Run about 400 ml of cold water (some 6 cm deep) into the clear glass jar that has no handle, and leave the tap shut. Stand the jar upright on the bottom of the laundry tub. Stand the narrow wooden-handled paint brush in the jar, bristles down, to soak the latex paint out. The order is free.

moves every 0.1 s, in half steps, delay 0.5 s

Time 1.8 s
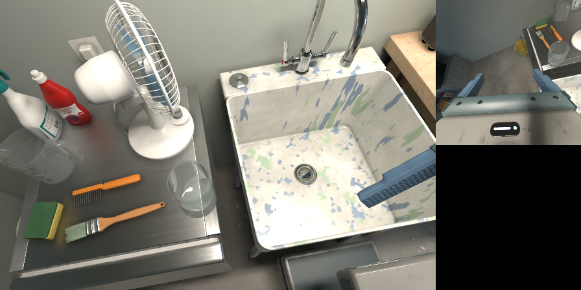C562 R532561251426560471491535593110e639511210

hold
R497504503
R490508506502500500500
R478518513504502499500
R466528521506502499500
R452538529508502500500
R439550539510502500500
R431558545512504501500
R428562551513504499500
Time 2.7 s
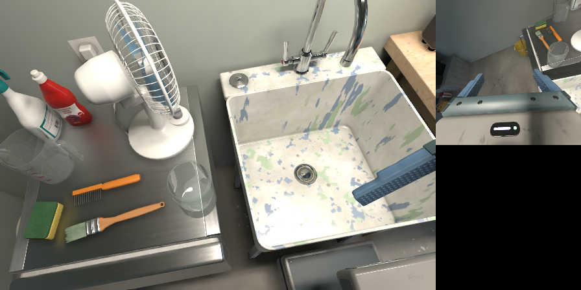C562 R529563253426561472492533594110e637510212

R430562553513504499500
R429562557514504501500
R429562557514504501500
R430560559514506501500
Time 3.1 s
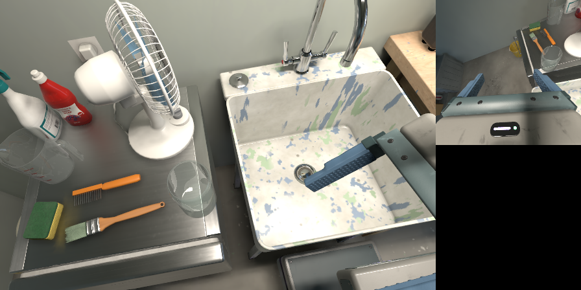C562 R518573261426563477493526596110e625505222

R432562562515506499500
R434560562515504499500
R435558563512504501500
R440556562512504501500
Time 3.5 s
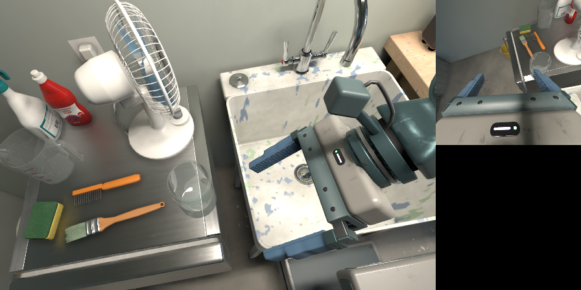C562 R503586272426565485495517598110e607504234

R450548556512504501500
R458538547510504500500
R469526534
R480518522504502501500
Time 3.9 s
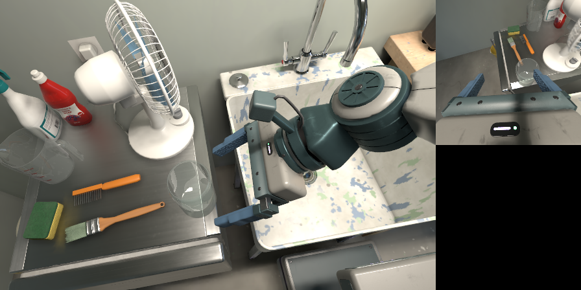C562 R489600285426567493498508600110e588507246

R491510512
R497502505
hold
hold
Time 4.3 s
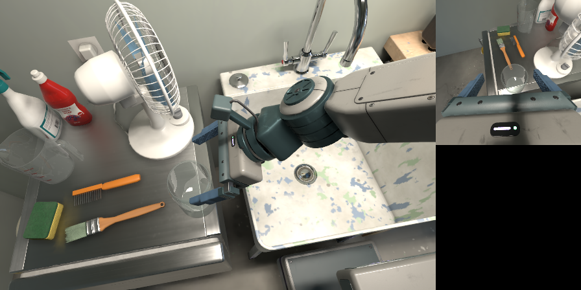C562 R480608295426567499500501600110e577512254

R500500500
R498508500
R496518499
R492536500e475514508
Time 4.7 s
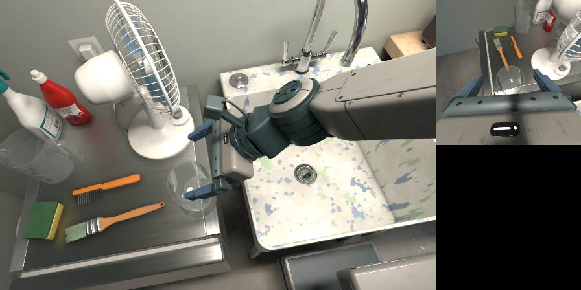C562 R478610296426567500501500600110e575513256

R487550501
R483564502
R483572504
R483574502
R484566500
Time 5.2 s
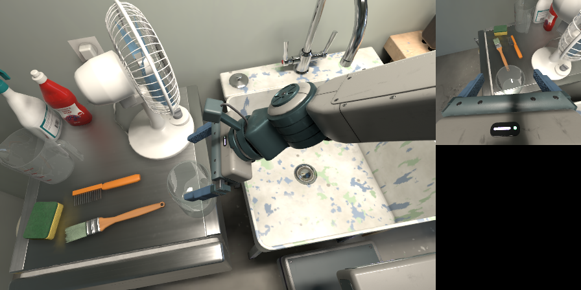C562 R478614296426567500501500600110e573515257

R488558499
R490548500
R492538500
R494528501
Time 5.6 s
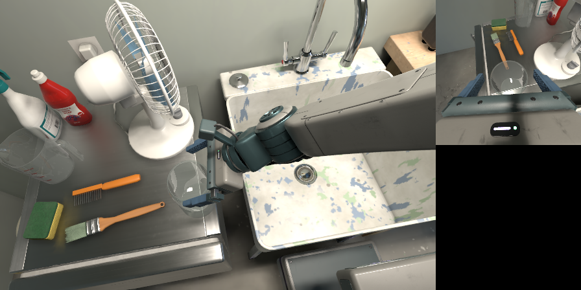C562 R474628297426567500500500600110e563521263

R496518501
R498510501
R500506500
hold
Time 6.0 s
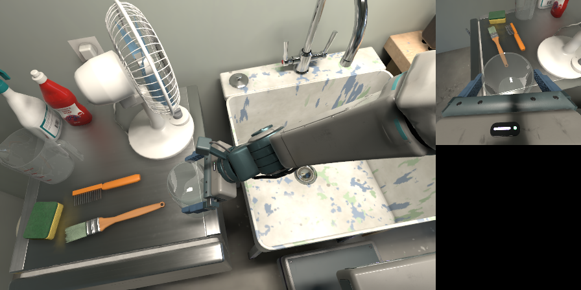C562 R471639296426567500500500600110e556528266

hold
R500498498502500500460
R500498500502500500460
R500500500500500500460
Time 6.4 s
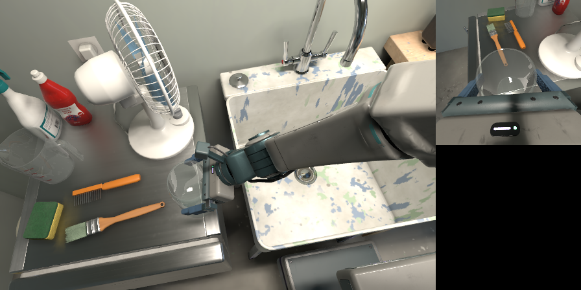C562 R471642297426567500501500600110e554530266

R500500500500500500490
R500500500500500500490
R500500500500500500490
hold
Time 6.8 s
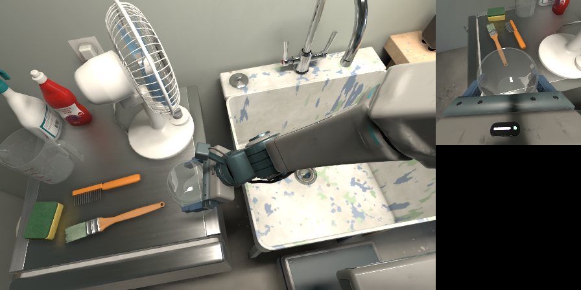C562 R471642297426567501500500600098e554529266

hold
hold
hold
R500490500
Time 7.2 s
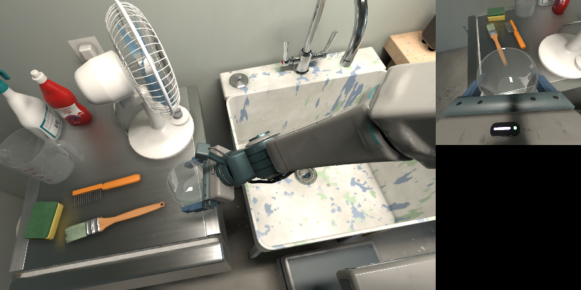C562 R471642297426567500500500600098e554530266

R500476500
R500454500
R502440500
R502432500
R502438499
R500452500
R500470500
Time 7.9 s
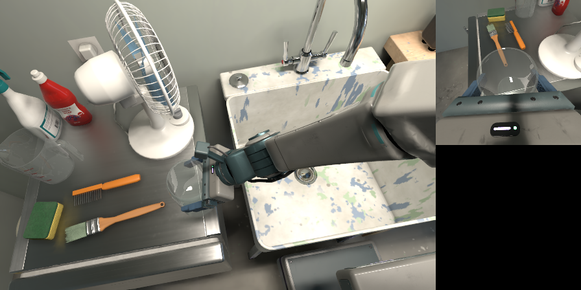C562 R471639297426567500500500600098e557527265

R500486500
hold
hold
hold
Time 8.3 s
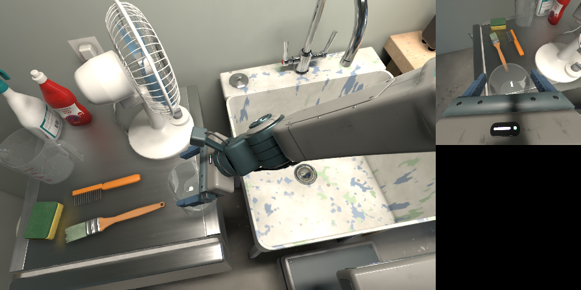C562 R471625297426567501501500600099e564521262

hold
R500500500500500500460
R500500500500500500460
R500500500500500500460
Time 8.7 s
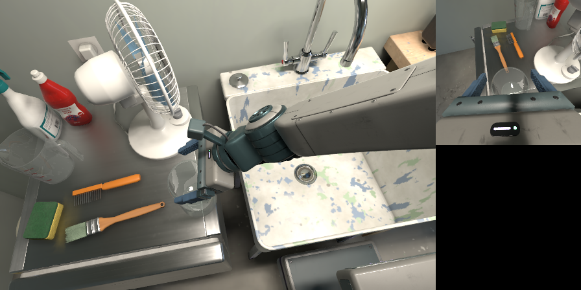C562 R471623297426567501500500600098e565520262

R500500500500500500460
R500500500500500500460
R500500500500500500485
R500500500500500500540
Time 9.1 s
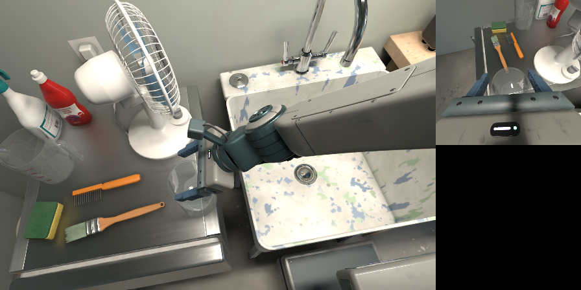C562 R471623297426567501500500600058e565520262

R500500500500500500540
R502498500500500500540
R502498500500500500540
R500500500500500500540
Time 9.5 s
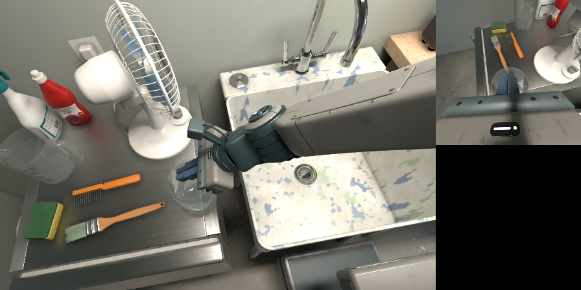C562 R471623297426567501500500600000e565520262

R500500500500500500538
hold
hold
R500504500
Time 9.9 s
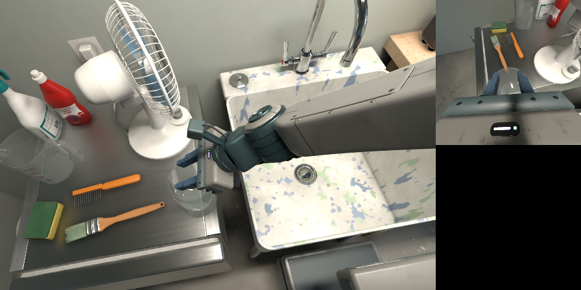C562 R471623297426567501500500600057e565520262

R500512500
R500522500e483510502
R502538500e474516506
R502552500
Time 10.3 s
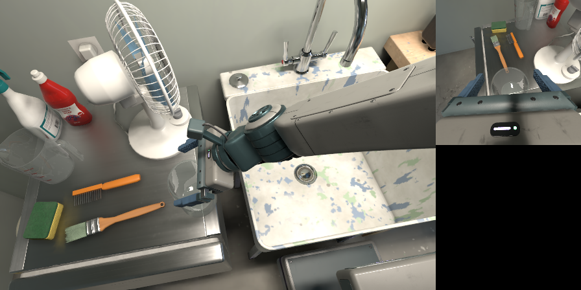C562 R471623297426567501500500600110e565520262

R501558502
R501554502
R502544500
R502532500
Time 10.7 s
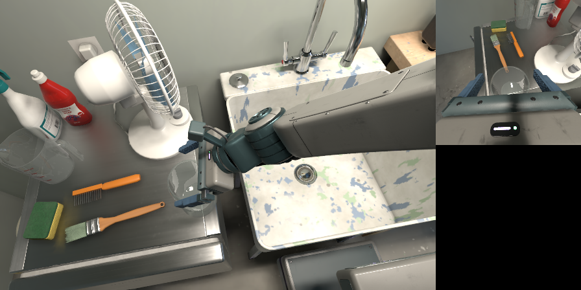C562 R471626297426567500500500600110e562522263

R500520500
R500512500
hold
hold
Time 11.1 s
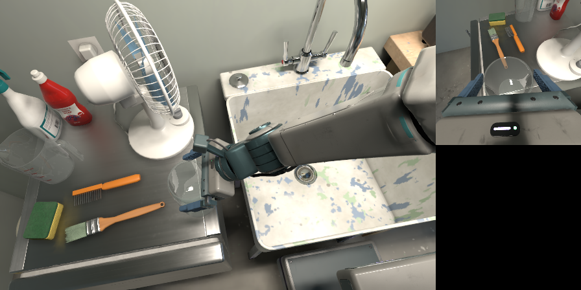C562 R471638297426567500500500600110e556528266

R500498500500500500460
R500500500500500500460
R500500500500500500490
R500500500500500500490
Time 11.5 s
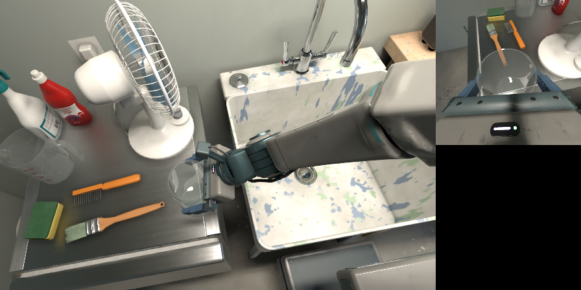C562 R471642297426567500500500600110e554529266

R500500500500500500490
hold
hold
hold
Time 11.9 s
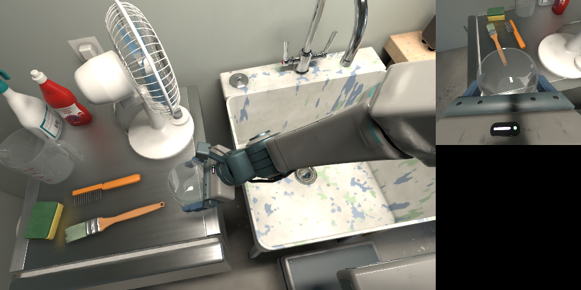C562 R471642297426567501500499600098e554529266

hold
R500490500
R500478500
R502456500
R502440500
R502430500500500502500
R502432500
R502448500
R502468500
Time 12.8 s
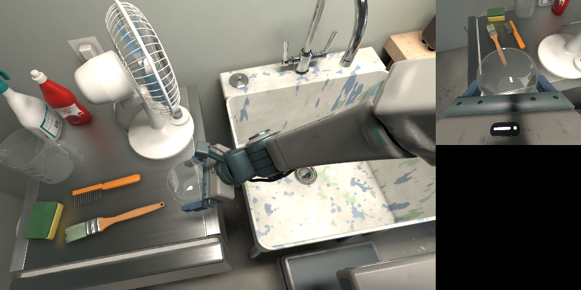C562 R471639297426567500500500600098e556527266

R500486498
hold
R500496500
hold
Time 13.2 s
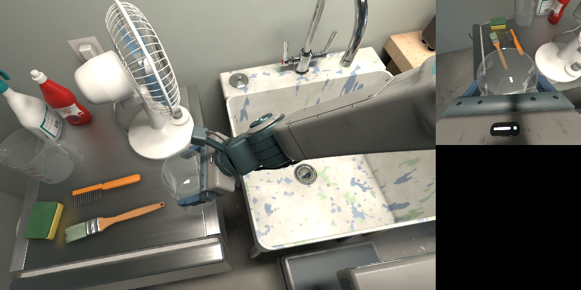C562 R471625297426567501501500600098e564521263

hold
R509498504
R520498511500502500500
R536498523500504500500
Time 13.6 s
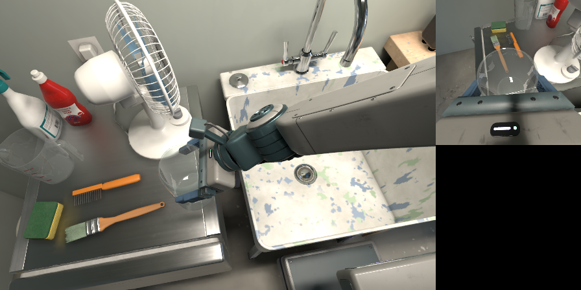C562 R471623297426567500500500600098e565520262

R550498533500504500500
R567500545500506500500
R582500553500508500500
R591498559500508500500
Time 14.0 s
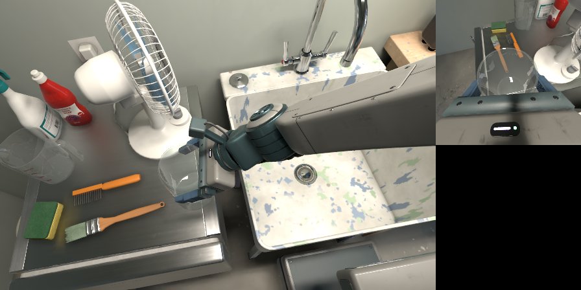C562 R472623298426567500500500600098e566519262

R595500560500508500500e531490508
R594500562500510500500
R595502560500510500500
R594506562500514500500
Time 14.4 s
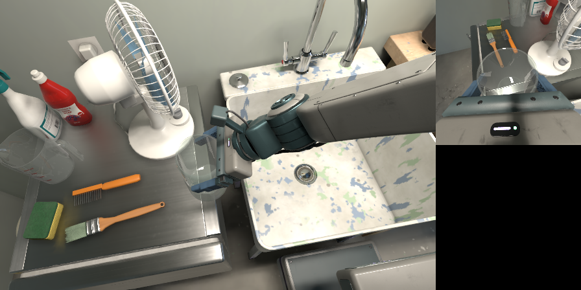C562 R484623305426567503505500600098e572517264

R592514563502516500500
R585526564500520500500
R582536563500526500500
R574552559500528500500
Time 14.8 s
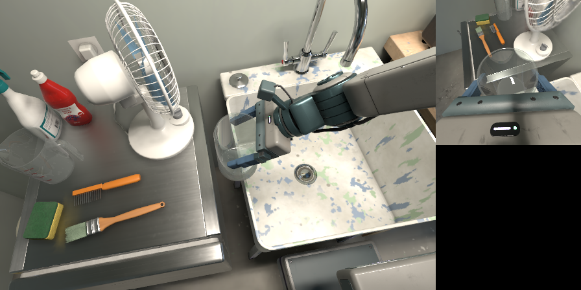C562 R503623317426567508511500599098e578515267

R569564556500528500500
R560576549500526500500e474544556
R555584546500524500500
R548590540500522498500
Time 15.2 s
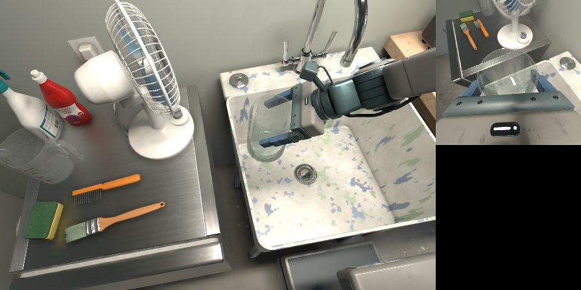C562 R524629332428566520526500596098e582517273

R548594538500522498500
R546594538500520500500
R546594538500520500500
R546594538498520500500
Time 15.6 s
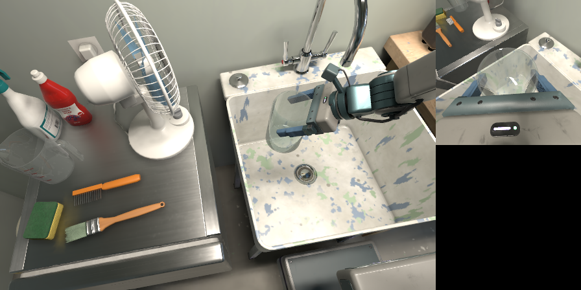C562 R537644343433566533544500590098e578526284

R547594536498520500500
R545594536500520500500
R547594536500520500500e493594548
R545590536500520500500
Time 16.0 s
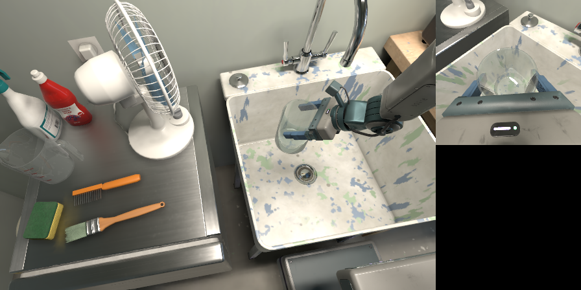C562 R546662350438566542556500583098e573542299

R543586533500518500500
R537572527500516500500
R528558521500512500500
R519538515500510500500
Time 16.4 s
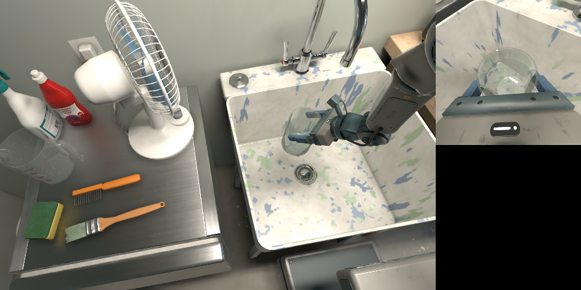C562 R557685359446567551568500573098e571561311

R513522507
R505508503
hold
hold
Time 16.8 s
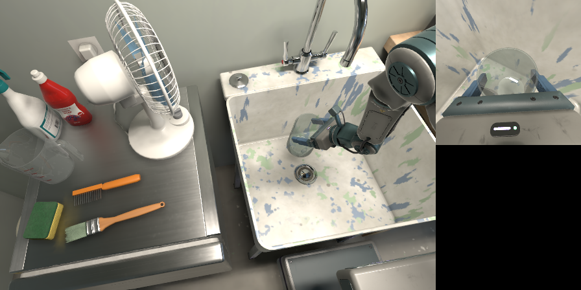C562 R564699364452567557576500565098e573577317

hold
R500506498
R500518498
R500534498
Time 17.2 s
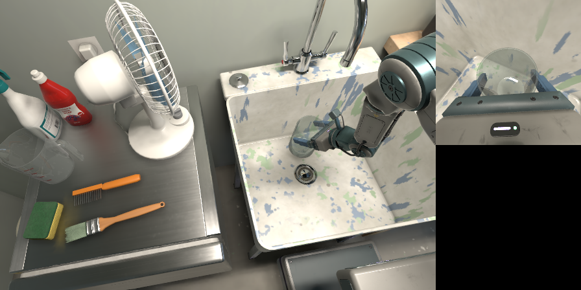C562 R567704366453567558578500563098e574580318

R500544498
R500546498
R500538498500502500500e495542503
R500522500e496528501
R500510500e494514499
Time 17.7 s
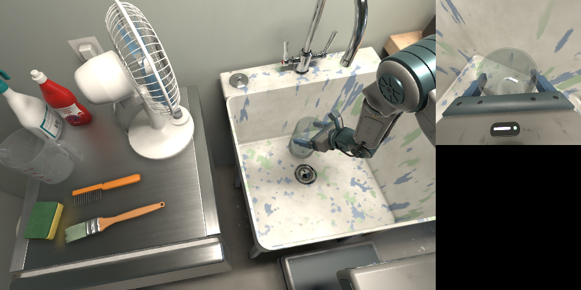C562 R566707366453567558578500563098e574584319

R500504500e498506500
hold
hold
hold
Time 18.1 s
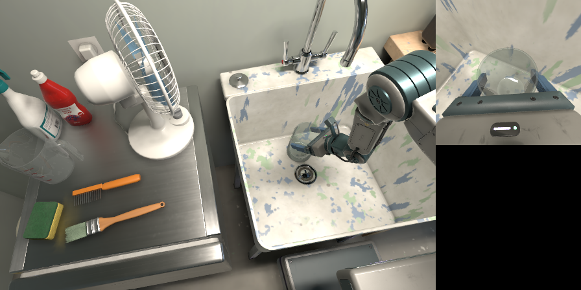C562 R566716366454567558578500562098e573592320

R502500499
R502500499500500502512
hold
hold
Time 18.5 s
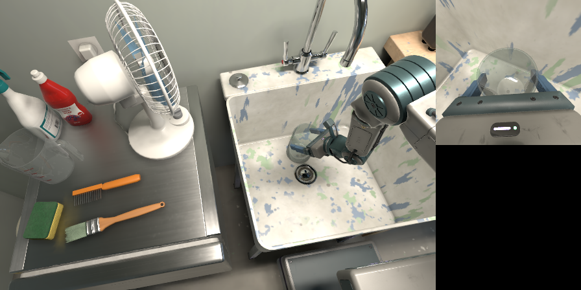C562 R566716366454567559578499562098e573592320

hold
R500492498
R503482497
R506468493
R509456490
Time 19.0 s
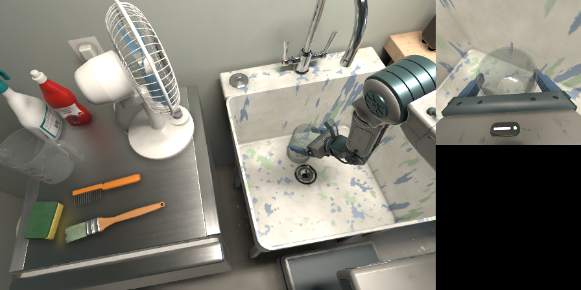C562 R566716366453566558578500562110e573592320

R511438488
R513424487498498500500
R515414487498496500500
R519408490498494500500e513412479
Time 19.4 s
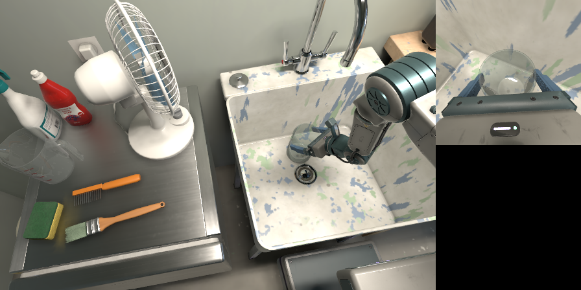C562 R567713365454567558578500562110e573589320

R520404493498492500500
R521402497498490500500
R524400504498486500500
R524400512496484501460
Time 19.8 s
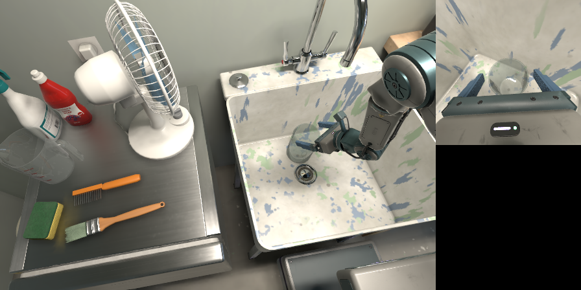C562 R570695362453567557577500563110e575574317

R523406522496486501460
R521412534496486501460e535440467
R517418549496486501475e527458474
R516424561496488501500
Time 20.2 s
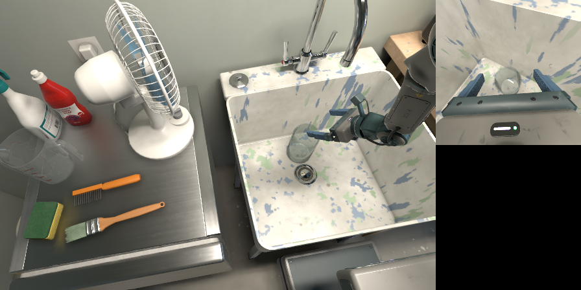C562 R574677361449568553573501569110e581554311

R516430572496488501500
R516434580496488499500
R515440584498490501500
R513444583498490501500
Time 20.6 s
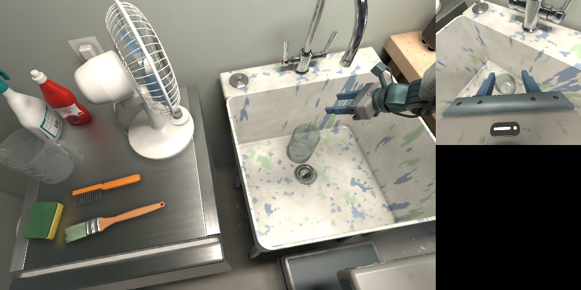C562 R579658368444569545565504576045e589541305

R513450583498490501500e509532529
R511454581500490502500e511538531
R508464570500492502500e513540530
R509472556500496502500
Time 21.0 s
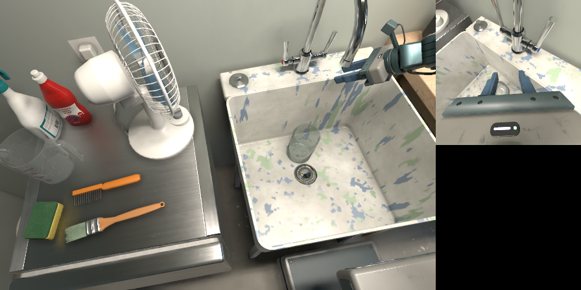C562 R582644385440570539559506580045e594540305

R507480539500498502500
R503488523500498502500
R502494511
hold
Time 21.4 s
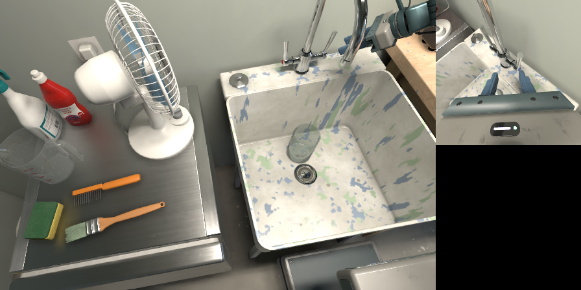C562 R585635402437570533553508584045e596547311

hold
hold
R491506504
R484516506
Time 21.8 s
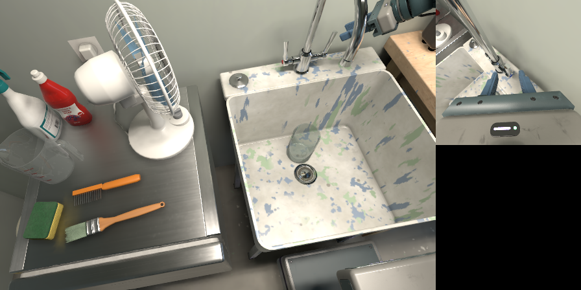C562 R586632407436570532552509585045e598551314

R473528510
R466534512
R466536512
R470532513
R479522509
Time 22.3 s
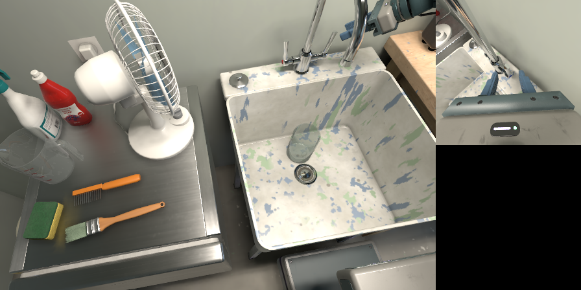C562 R585633408436569532552509585045e598552314

R486512505
R493504502
hold
hold
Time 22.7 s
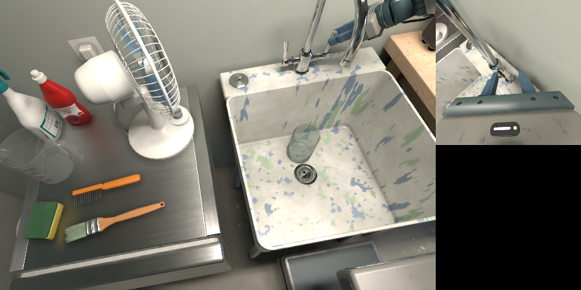C562 R578640410436569532552509585045e595558317

R502500499500500500460
R502500499500500500460
R500500500500500500460
hold
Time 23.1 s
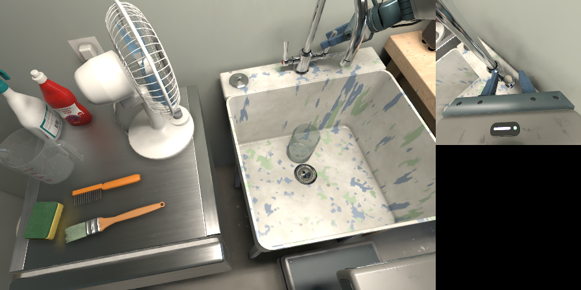C562 R576642412436569532552509585045e595559317

hold
hold
R500500500500500500476
hold
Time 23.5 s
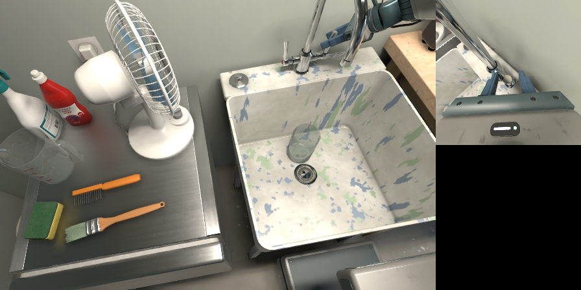C562 R576642412436569532552509585045e595559317

hold
hold
R501500496502494499500
R502500492507490498500
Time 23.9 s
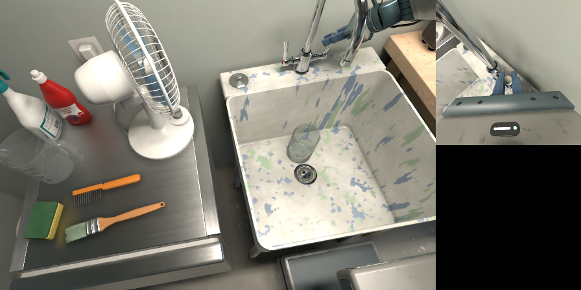C562 R576642412436570533552508585013e595559317

R503502488516480492500
R504502483526472488500
R505504481531468483500e494486492
R505504481533466481500
R504506483534464479500
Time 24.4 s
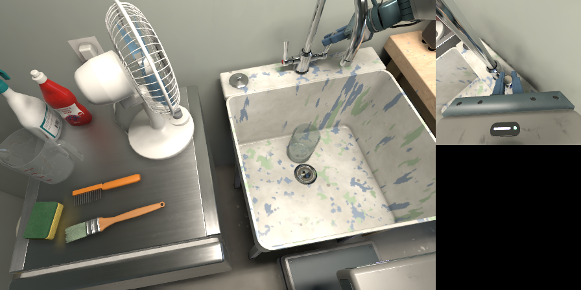C562 R576642412435569532549506587013e595559317

R504506484534464479500
R503506486535464482500
R503506486535464482500
R503506488535464482500
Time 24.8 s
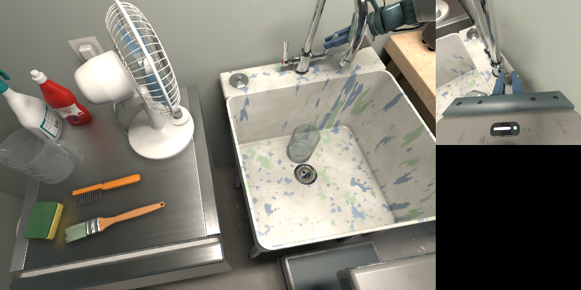C562 R576643408435569532526481595013e595556316

R503506488535464482500
R502506490533466483500
R502506492528470486500
R501504494521478489500
